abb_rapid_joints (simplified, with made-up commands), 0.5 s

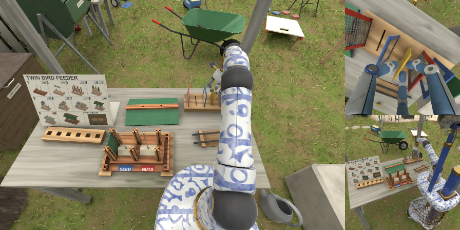R joints 6 61 -14 51 20 70 71, 674 -99 933, 1 12 -99, -2 -99 -12, 20, tips 0 -18 146, 15 9 147, -16 9 147. Torso joints 579. Base. Head 0 54. Camera 13 151 1593, 59 0 -81, 0 -100 0
MoveAbsJ [6.1,61.5,-13.5,51.3,19.7,70.0,71.2], v10, fine, tool0;
g_MoveTo 19.8;
Set_thumb [0.0,-17.8,146.4];
Set_index [15.4,8.8,146.5];
Set_middle [-15.6,9.3,146.6];
Set_torso [578.6];
Set_base [0.0,0.0,0.0];
Set_head [0.0,54.0];

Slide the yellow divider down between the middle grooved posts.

MoveAbsJ [6.1,61.7,-13.5,51.2,19.7,69.9,71.2], v10, fine, tool0;
g_MoveTo 10.1;
Set_thumb [0.0,-12.8,146.4];
Set_index [11.4,6.8,146.5];
Set_middle [-11.6,6.3,146.6];
Set_base [0.1,0.0,0.0];
Set_head [0.1,54.0];
